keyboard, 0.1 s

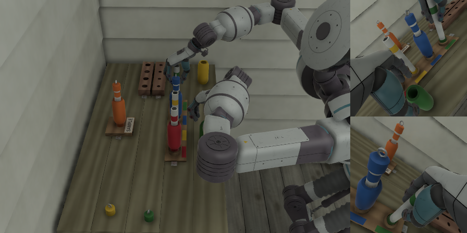R 4 1084 1718, -3 100 -2, -100 -3 3, 15, tips 21 39 153, 34 75 155, 9 76 153. L 126 1091 1438, 0 100 0, 93 0 -37, 69, tips 21 -13 153, 34 -102 155, 9 -102 155. Base. Camera 1240, 0 60 80, 100 0 0

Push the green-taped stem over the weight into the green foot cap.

R> f4 x15
